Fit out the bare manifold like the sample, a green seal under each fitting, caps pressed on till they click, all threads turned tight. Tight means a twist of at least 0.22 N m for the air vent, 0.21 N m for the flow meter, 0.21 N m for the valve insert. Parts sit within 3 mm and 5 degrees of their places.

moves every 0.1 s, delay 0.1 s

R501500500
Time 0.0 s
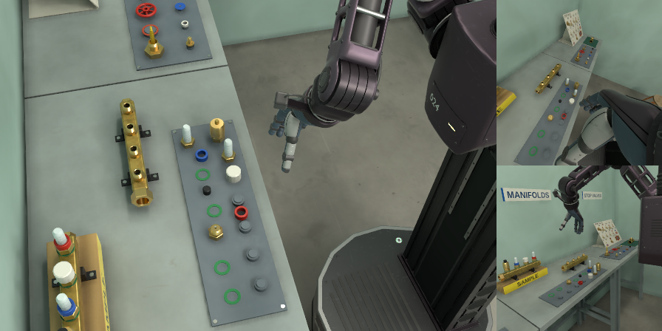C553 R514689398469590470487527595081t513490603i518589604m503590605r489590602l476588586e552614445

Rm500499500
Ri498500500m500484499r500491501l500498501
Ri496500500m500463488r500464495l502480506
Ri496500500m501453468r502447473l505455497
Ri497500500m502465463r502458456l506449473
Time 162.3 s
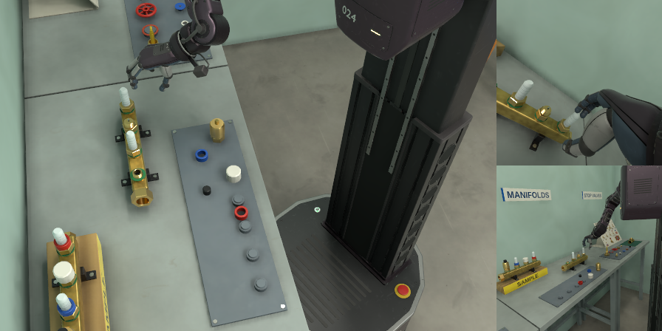C553 R449739481470595498405470493046t512510604i520569605m505569606r492534556l482533550e472660532

R518506497501494503500e519519515
R518505497501494502500e518517512
R519505496501494502500e517515511
R519505496501494502500e514513508
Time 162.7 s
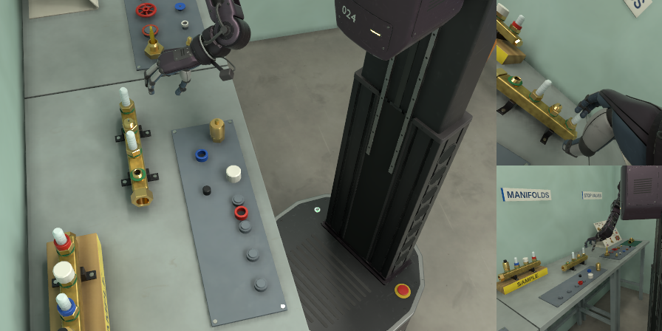C553 R457741480465594496408465482046t512510604i520569605m505569606r492534556l482533550e480668538

R528510494503490494500e509506506
R541516491505485483500
R545520490506484477500
R540521491506486478500
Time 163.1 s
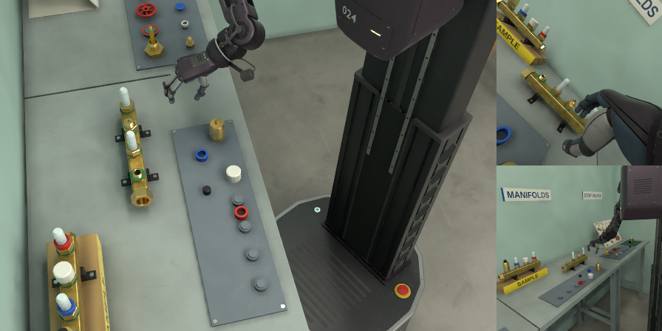C553 R472747477479598496409479465046t512510604i520569605m505569606r492534556l482533550e484672541

R528519492504490484500
R518517495502493491500
R510512497501496496500
R504507499501499498500
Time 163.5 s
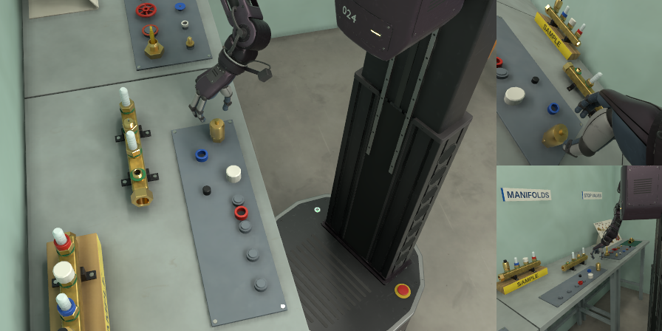C553 R483754475498600500412498452046t512510604i520569605m505569606r492534556l482533550e484674540

R501503499
R500501499500500500500
hold
hold
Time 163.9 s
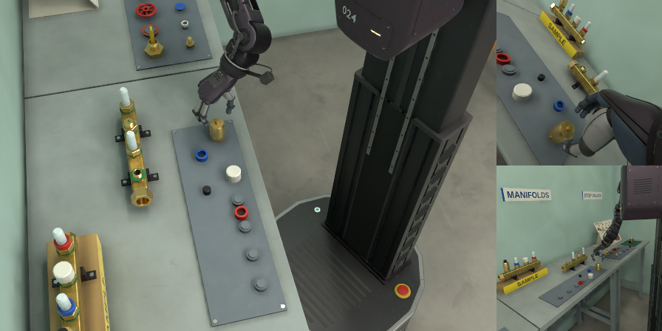C553 R484756474500600500413500451046t512510604i520569605m505569606r492534556l482533550e485675539

R500504499
R500509499
R500515499
R500517499
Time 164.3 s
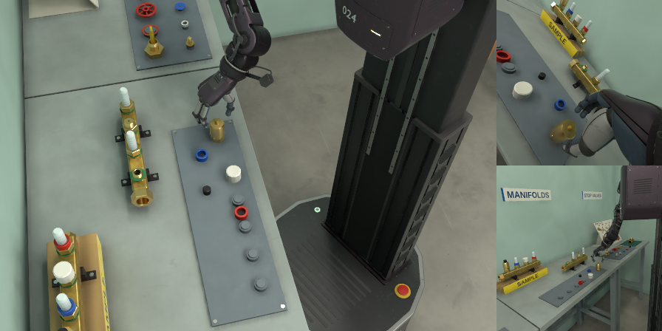C553 R484760474500600500413500451046t512510604i520569605m505569606r492534556l482533550e485677539

R501515499
R501512499
R500507499
R500504499
